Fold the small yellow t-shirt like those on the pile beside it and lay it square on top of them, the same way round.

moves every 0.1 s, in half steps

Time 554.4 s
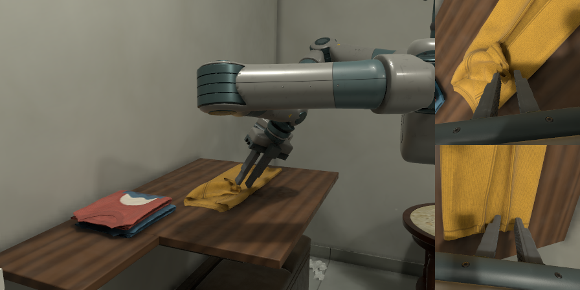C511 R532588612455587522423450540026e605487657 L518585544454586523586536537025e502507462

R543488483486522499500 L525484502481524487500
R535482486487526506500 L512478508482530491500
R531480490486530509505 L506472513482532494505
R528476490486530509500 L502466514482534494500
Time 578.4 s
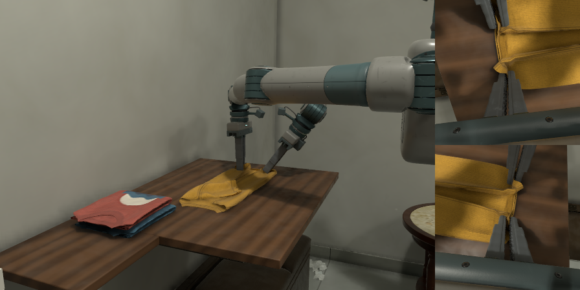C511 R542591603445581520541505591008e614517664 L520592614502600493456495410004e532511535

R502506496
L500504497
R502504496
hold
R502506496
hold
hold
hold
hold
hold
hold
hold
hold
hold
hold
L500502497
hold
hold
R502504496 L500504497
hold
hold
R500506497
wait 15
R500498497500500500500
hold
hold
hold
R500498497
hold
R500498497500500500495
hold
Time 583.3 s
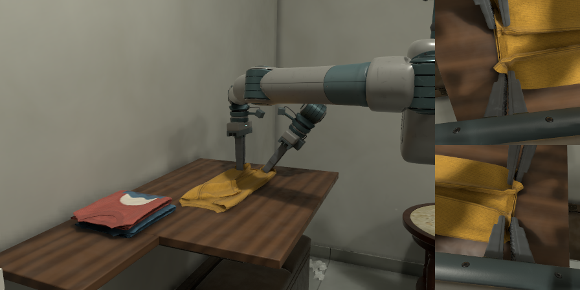C511 R542591603445581520541505591004e614517664 L520592614502600493456495410004e532511535

hold
hold
hold
hold
hold
hold
hold
hold
hold
hold
R500500497
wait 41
R499486496502500496500 L501484494502498499500
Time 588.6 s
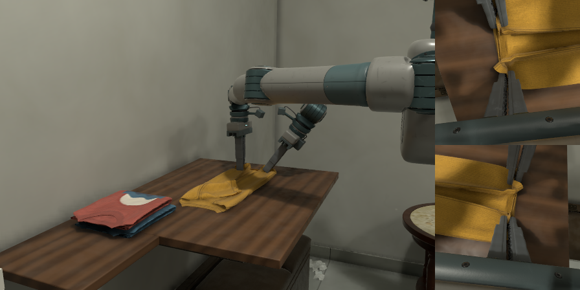C511 R542591603445581520541505591004e614517664 L520592614502600493456495410004e532511535

R498470491503502495500 L499466493503498497500
R495454488505502496500 L497448490505498496500
R494444484505502496500 L496440485505500496500
R493440482505502496500e470454486 L493436482505500496500
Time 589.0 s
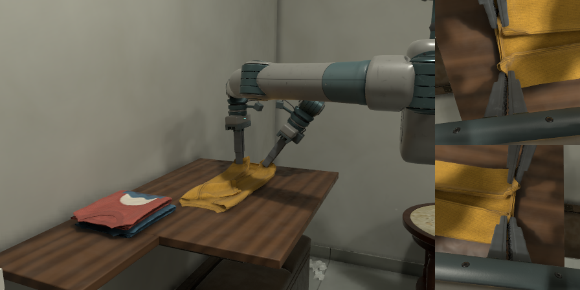C511 R541584602448582522542502591004e611513662 L519585612504600496457498410004e529507532

R492440481505502496500 L495438481506500498500
R489438478506502498500 L491438476506500498500
R487436472506502498500 L488436471506500498500
R483436464506502498500 L483434464505500496500
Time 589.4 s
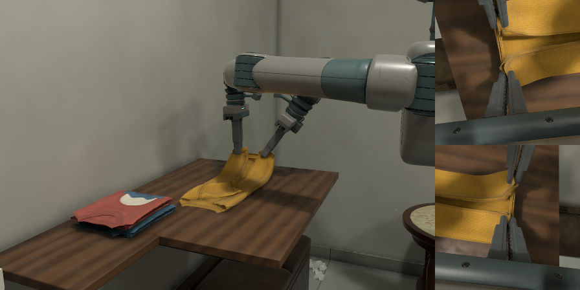C511 R539574598449582525543499590004e605506659 L518575609505600499456501410004e524502526

R481434459506500498500e451448463 L481432459505500496500
R479434453507500496500 L479434453505498496500
R478434448507500496500 L478434448506500498500
R474436444507500496500 L477436444507500496500
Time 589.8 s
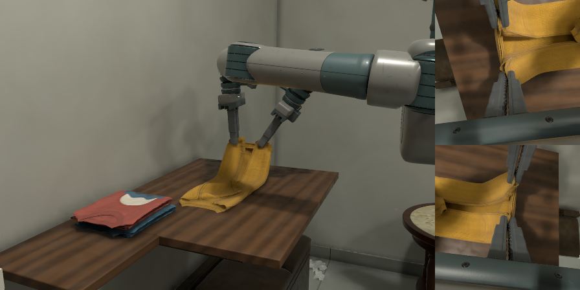C511 R535564591451582528543495590004e596497652 L514565602507600502457504410004e519496517

R473436439506500498500 L474436441507500496500
R470438436506500498500 L472436438507500496500
R469440432506500498500 L471440433506500495500
R468448430507500496500e442456424 L469448429505500496500
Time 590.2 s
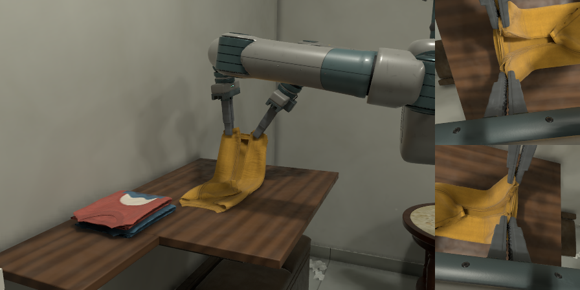C511 R530554581452582531543491590004e586490642 L509555592509599506457509410004e513491505

R467456429507500496500 L468456428505500496500
R467464426507500496500 L467464426506500498500
R466470424506500498500e451458416 L467470426507500496500
R466476424507500499500e456446409 L467476426507500496500
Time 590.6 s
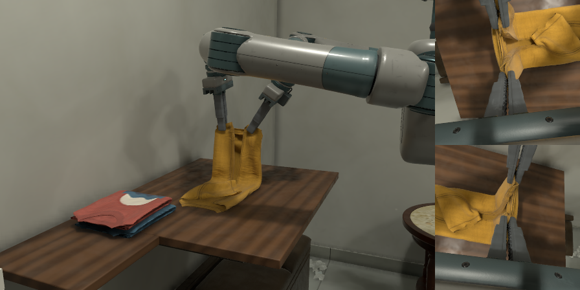C511 R524549569454582534543487589004e577483629 L503549580510599509457513411004e508488492

R467482426507500499500e460456414 L468482428507500496500
R469488429506500498500e462476420 L469488432506500498500
R472496435506498498500e464492426 L472494435506500498500
R473502439506498498500 L473502439505500496500
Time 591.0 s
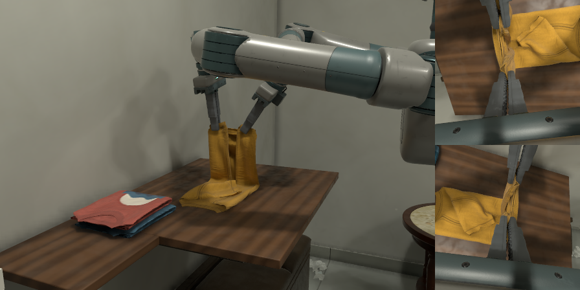C511 R519547558455581537543483589004e571477615 L498548569512598513457517411004e505489479

R474508444 L475508442505500496500
R477512444504500499500 L476514447
R478518448504500499500 L478518448503500497500
R479522450504500499500 L477522451504500499500e495518450
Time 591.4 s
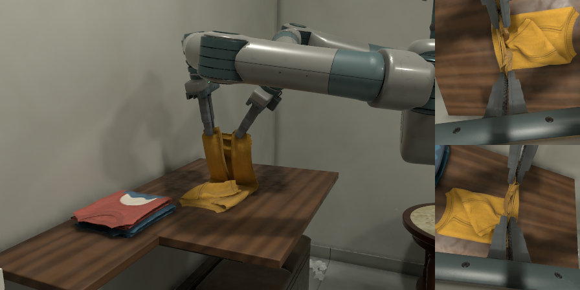C511 R514549549456581540542480588004e565478604 L493550560514598515457520412004e504492469

R481524456504500499500 L481522456504498499500
R487518469 L487516469
L496508483502500499500
hold
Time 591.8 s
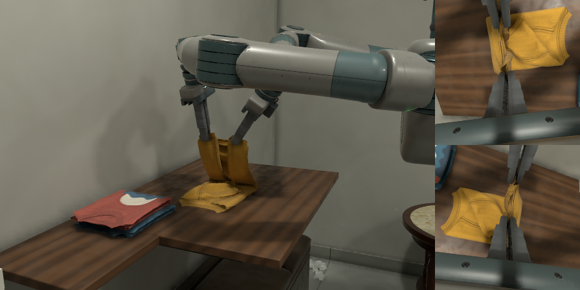C511 R512552544457580541542478588004e562481597 L491553555514597517458522412004e503494462

R503498500
hold
hold
hold
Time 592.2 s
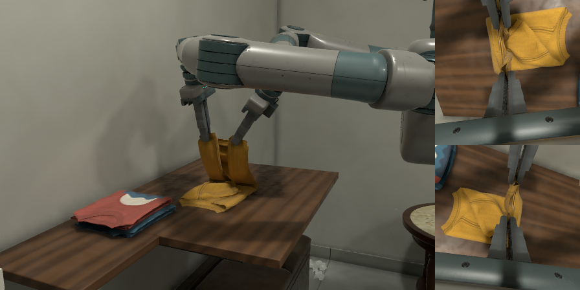C511 R512552544457580541542478588004e562481596 L491553555515597517458522412004e503494462

hold
L503500503
L504500505
hold
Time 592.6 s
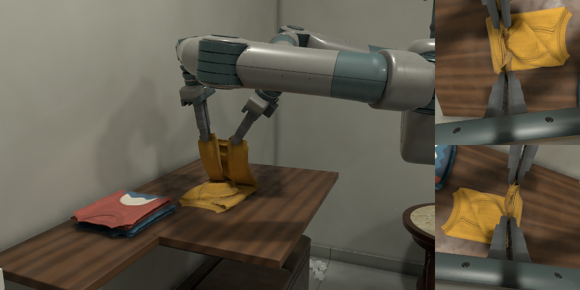C511 R512552544457580541542478588004e562481596 L491553555515597517458522412004e503494462

hold
hold
R499504493502500499500 L498502491
R494508484 L493508482503500500500
R491516474 L488516473
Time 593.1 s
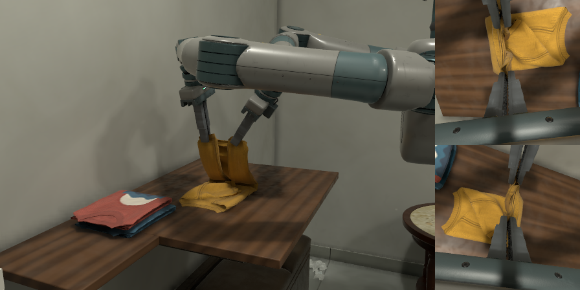C511 R511553543457580541542477588004e562481595 L490554555515597517458522412004e503494461

R487518469503500500500 L486522467504500499500
R485524463504500499500 L483526464504500499500
R485528463504500499500 L482530460506500498500
R484536459504500499500 L481538459
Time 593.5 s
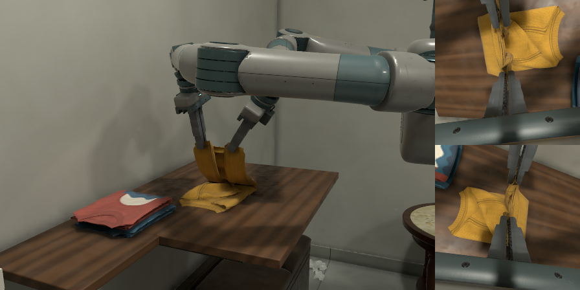C511 R508557537458580543542475587004e560484588 L487558549515597519458524413004e503498455

R483542457504500499500 L481544456506500498500
R481548456506500498500 L481550459506500498500
R480552457506500498500 L481554459506500498500
R482558460506500498500 L482558460506500498500
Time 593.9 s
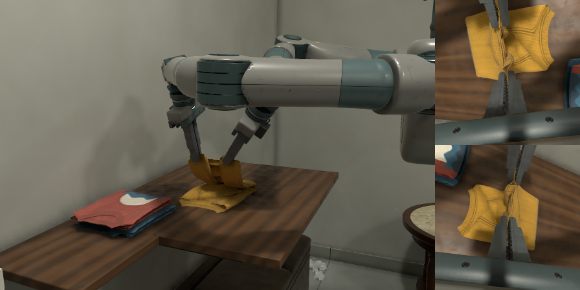C511 R505565530459579546542472586004e557490578 L484566542517596522458528414004e503504447

R485560463506500498500 L483560464506500498500
R488560471 L488558471506500498500e506532469
R491556476504498499500 L492556478506500498500
R494550484504498499500 L494550484
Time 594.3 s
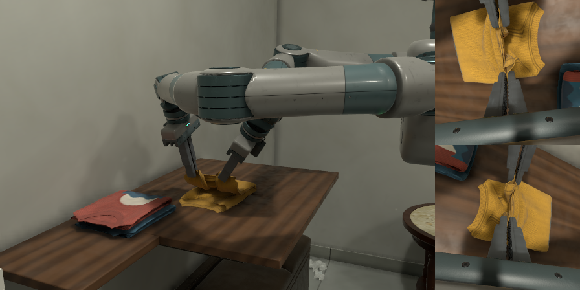C511 R502575525460578548542469585004e556497570 L481576536518595526458531415004e504509442

R497546490504498499500 L497546490504498499500
R499542493504500499500e497552481 L498542494504498499500
R500536497e497558490 L499536496
R503524497e499552496 L500524497503500500500
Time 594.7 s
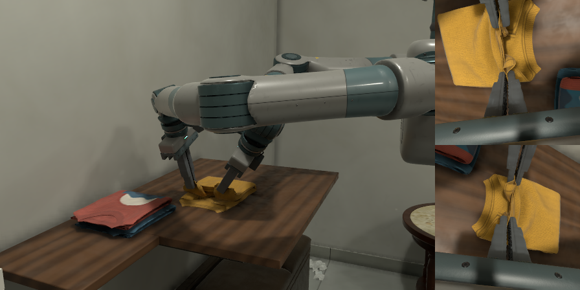C511 R501582523461577550541466585004e555504566 L480583535519594528459534415004e505513440

Re500530500
R503502500
hold
hold
hold
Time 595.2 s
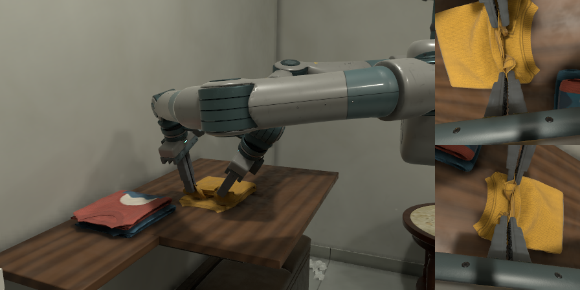C511 R501584523461577550541466585004e555508566 L480585535519594529459534415004e505514439

hold
L503498503
R504498502
L503498503
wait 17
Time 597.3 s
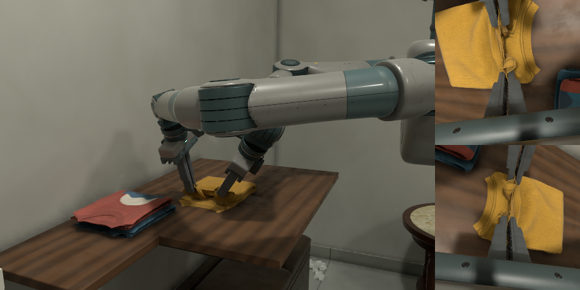C511 R501584523461577550541466585004e555508567 L480585535519594528459534415004e505514440

R499494496497500503514 L499494493496500501514
R496492485491500505519 L496492485490500503519
R492494478485500507500 L492492478485502507500
R490498472484500508497 L489496475484502508500
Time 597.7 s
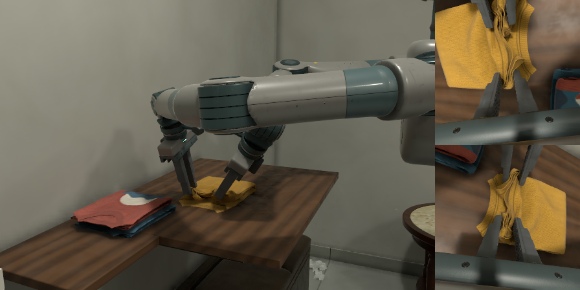C511 R500583521459578547542470586023e555508567 L479585533518595525459530414023e505513440

R487502469482500510490 L487500469481502508500
R485504463481500511500 L486504465481500508500
R485506463479500509510 L486504465481500508500
R486504467479500509500 L487504469482500510500
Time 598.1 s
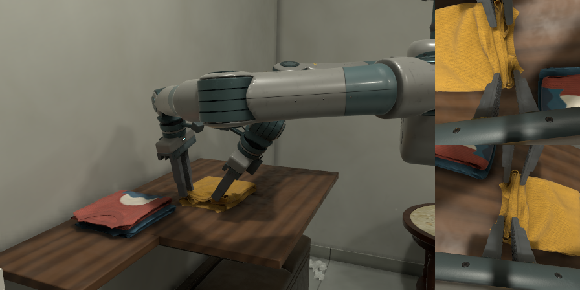C511 R498584516455580539543481588021e555509568 L476586528513598515457519412023e504510441

R492496478481500508500 L492494478482500507500
R497482487483500504500 L496482485484500506500
R503458497486500502500 L501458494484500503500
R505436503487500497500 L504438502486500502500
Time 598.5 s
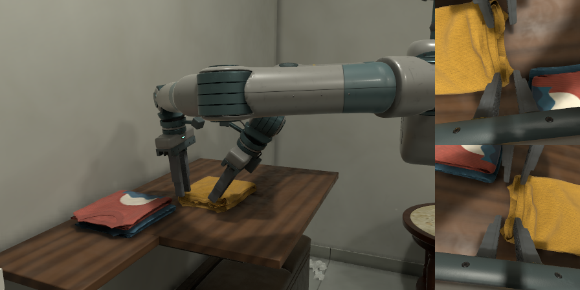C511 R496583513453583531544492590023e555509571 L475584525510599506456509411023e504507444

R511432509489500496500 L506434508487500500500
R514444514488500495508 L509442514487500497508
R518460524488500492500 L514458523488500495500
R522472536487500490510 L518470534489500493512
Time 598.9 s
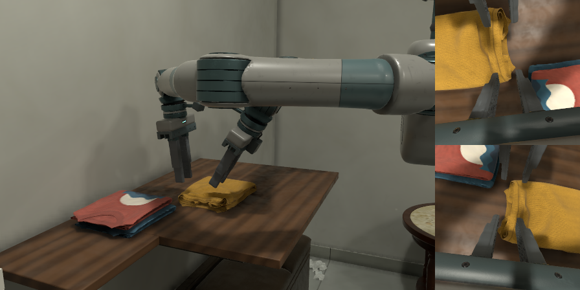C511 R498573515455586525544497590031e556504578 L476574526511599499456504410031e503502450

R528480549488500489500 L525478549488500492500
R537484560488500489505 L530482561488500492506
R541486568488500489500 L535482570488500492500
R543488573488500489506 L536484574488500492505
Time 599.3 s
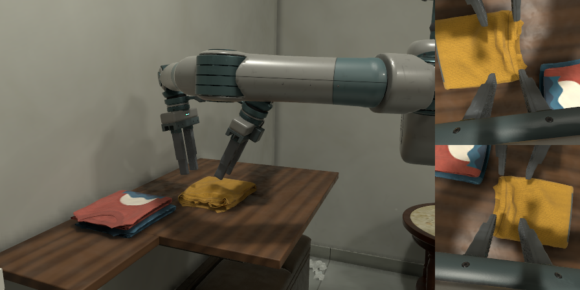C511 R503570523460590519543500590042e558504591 L480571535516598492457500410043e503501462

R544492575488500489500 L537486576488500492500
R543494573488500489505 L536490574488500492506
R539496569488500489500 L535494570491500492500
R537498563490500488506 L534498563492500494506e513504591
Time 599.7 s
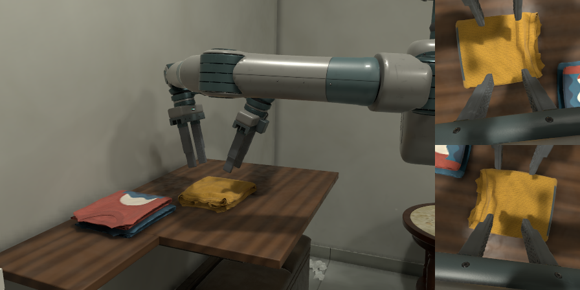C511 R509570535465593512543504590053e562505606 L485570547520597486456496410054e504500478

R533502558491500489500 L532500557494500492500e515504584
R532506554492500491505 L529504554494500492504
R531510552492500491500 L528508552495500494500
R531512550494500490500 L527512551495500494500
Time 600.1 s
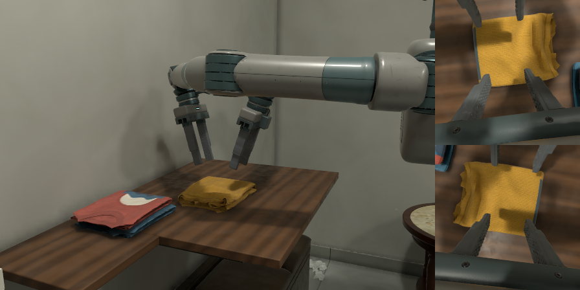C511 R514570544470595508543506590064e567506617 L490570556525595482456494410064e506501490

R528514547494500490500 L527514548496500495500
R527516545495500491500 L526516546496500495500
R526516544494500492500 L526518544495500497500
R525518542495500494500 L525518542493498495500
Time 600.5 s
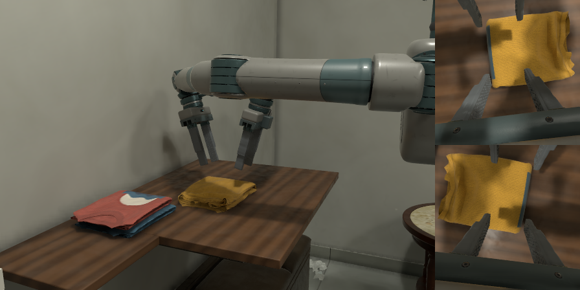C511 R519573552476597504544507590064e571509625 L493573564528594479456493410064e510504500

R525520542495500494500 L523520540
R524520538495500494500 L522520539496500495500
R517514527 L516514526497500497500
L512508514
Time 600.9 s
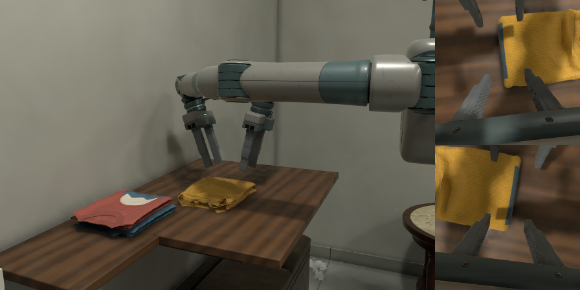C511 R522576558479598501544508589064e576512632 L497577571530592477456492410064e514507509

hold
hold
hold
hold
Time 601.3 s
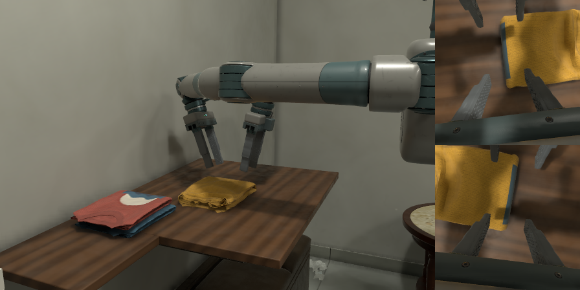C511 R522577559479598501544508589064e577512632 L497577571530592476456491410064e514507510

hold
hold
L502498496
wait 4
R502506499 L503504497
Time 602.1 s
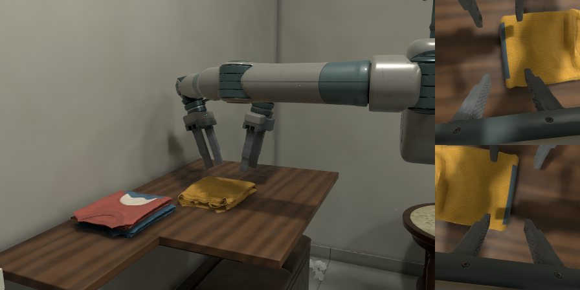C511 R522577559479598501544508589064e577512632 L497577571530592476456491410064e514507510

R503516497 L505514496500502500500
R502532496e499518496 L505528496
R502544493499502498500e498524494 L506540498500504500500
R501552494 L506548498
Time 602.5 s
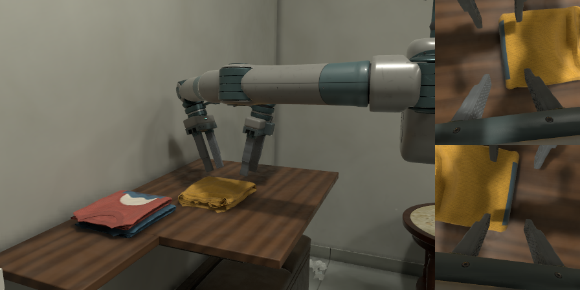C511 R522581558479598501544508589064e576514632 L497581571530592476456491411064e514509510

R502554493 L507550496500504500500
R503546495500502500500 L506542495
R503534495 L505532496501502502500
R502520496 L503518497
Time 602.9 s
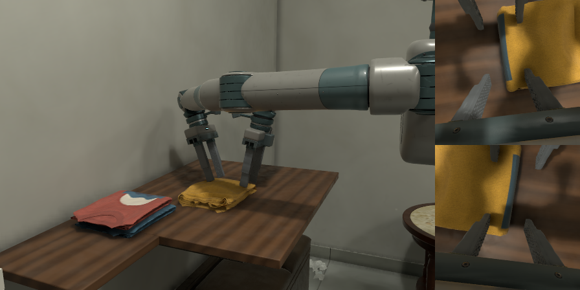C511 R522589558480598501545508589064e576519631 L498589570530592475454491412064e515514510

L503508497
hold
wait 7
R502500499
R502502499 L503500497
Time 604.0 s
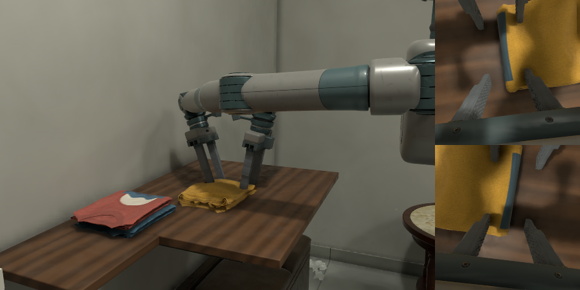C511 R522590558480598501545508589064e576520631 L498590570529592476454491412064e514514510

L505502496
R500504497
L503502497
hold
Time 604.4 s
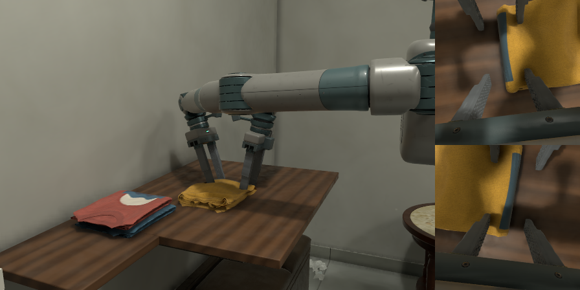C511 R522591557480598501545508589064e576520631 L498590570529592476454491412064e514514510

R502502499 L503502497
hold
R500502500 L503502497
R500502500 L503502497
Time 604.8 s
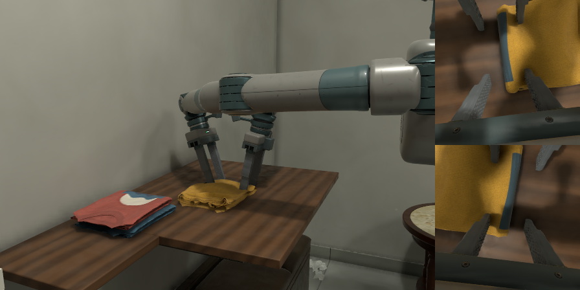C511 R522591557480598501545509589064e576521631 L498591570529592476454491412064e514515510

hold
R502502499 L503502497
R502502499 L503502497
hold
R502504499 L503502497
hold
L503502497
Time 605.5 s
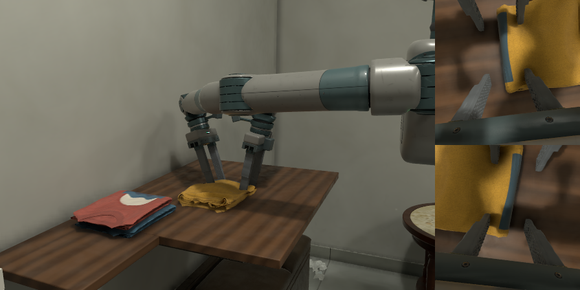C511 R522592557479598501545509589064e576521631 L498591570529592476454491412064e514515510

R500502500 L503502497
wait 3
L503502497
hold
R500504497
R499504496 L502502493
R498502491500502500491 L499502490500500500491
R497502490 L497502487
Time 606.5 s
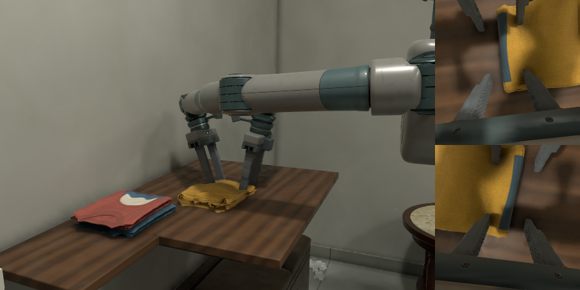C511 R522592557479598500545509589055e576521631 L498591569529592475454491412055e514515509

R495502488502500499490 L497502487502500499491
R495502488 L496502485
R495504488503500500491 L497504487502500499491
R495504488 L496504485
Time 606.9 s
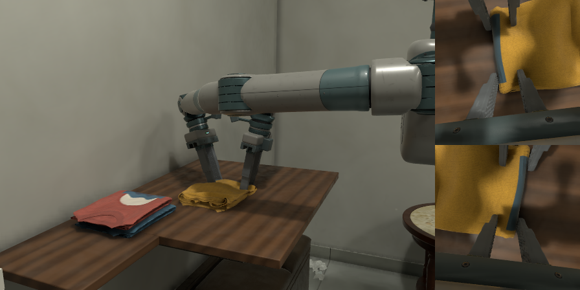C511 R521591555480598501546509589036e575521629 L498591568529592475454491412037e513515508

R495504488501500502490 L497504487500500500490
R495502488 L496502485
R495504488502500499492 L496504485500500500491
R495504488 L496504485
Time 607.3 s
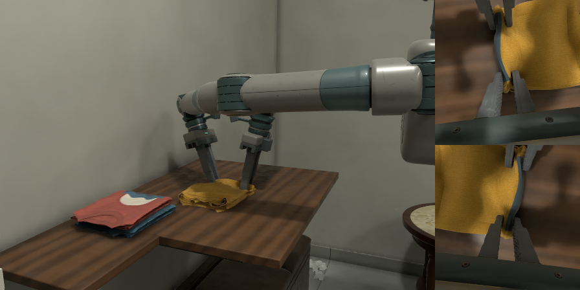C511 R520591553479598501546509589020e574521627 L497591566529592475454491412019e513515506

R495504488502500499490 L496504485502500499491
R497504487 L494502487
R497504487500500500493 L494504487500500500494
R499502490500500500493 L497504490500500500494
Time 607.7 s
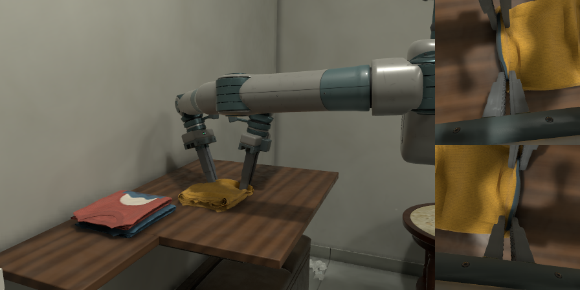C511 R519591552479598501546509589011e573521626 L496591564530592476454492412007e512515505

R499504493500500500495
R502504496500500500495
R500504497499500498495 L499504496
hold
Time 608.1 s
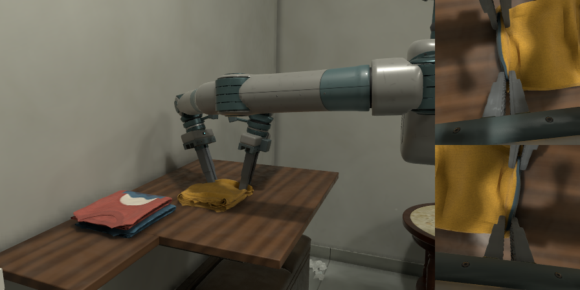C511 R519591551479598501546509589010e573521625 L496591564530592476454492412007e512515504

hold
hold
R503490497502500499500 L499490496
R502474496 L499474496
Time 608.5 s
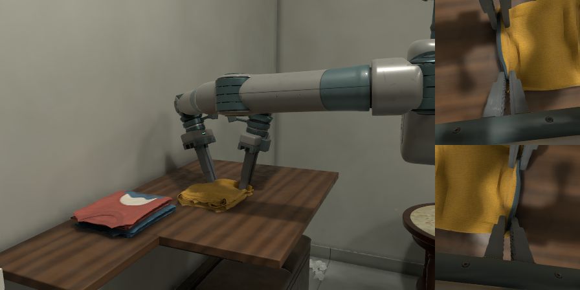C511 R519591551479598501546509588010e573521625 L496590564530592475454491412007e512515504

R501460494503502500500 L499460493
R501452494 L499450493503502500500
R502444493 L501444494
R502440493502502499500 L501440494
